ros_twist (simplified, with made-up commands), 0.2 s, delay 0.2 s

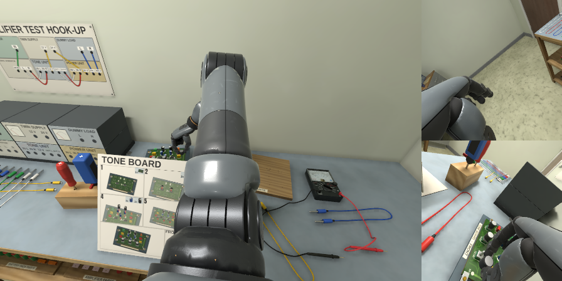R 274 -726 83, 2 2 -100, 100 9 2, 5, tips 17 30 123, 25 60 125, 6 45 63, -14 43 56. L 556 242 384, 0 0 -100, -100 0 0, 96, tips 17 13 122, 29 -106 123, 6 -107 125, -18 -107 121. Base. Head -83 35. Camera 61 -87 607, 10 -81 -58, -99 -12 0

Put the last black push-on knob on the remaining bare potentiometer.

right_twist: {linear: {x: 0.026, y: 0.002, z: -0.014}, angular: {x: 0.00, y: -0.03, z: 0.05}}
right_gripper: {position: 0.000}
right_thumb: {thumb_x: 0.000, thumb_y: 0.000, thumb_z: 0.000}
right_index: {index_x: 0.000, index_y: 0.000, index_z: 0.000}
right_middle: {middle_x: 0.000, middle_y: 0.000, middle_z: 0.000}
right_ring: {ring_x: 0.000, ring_y: 0.000, ring_z: 0.000}
left_twist: {linear: {x: 0.000, y: 0.000, z: 0.000}, angular: {x: 0.00, y: 0.00, z: 0.00}}
left_gripper: {position: 0.096}
left_thumb: {thumb_x: 0.000, thumb_y: 0.000, thumb_z: 0.000}
left_index: {index_x: 0.000, index_y: 0.000, index_z: 0.000}
left_middle: {middle_x: 0.000, middle_y: 0.000, middle_z: 0.000}
left_ring: {ring_x: 0.000, ring_y: 0.000, ring_z: 0.000}
cmd_vel: {linear: {x: 0.000, y: 0.000}, angular: {z: 0.00}}
head: {pan: 0.00, tilt: 0.00}
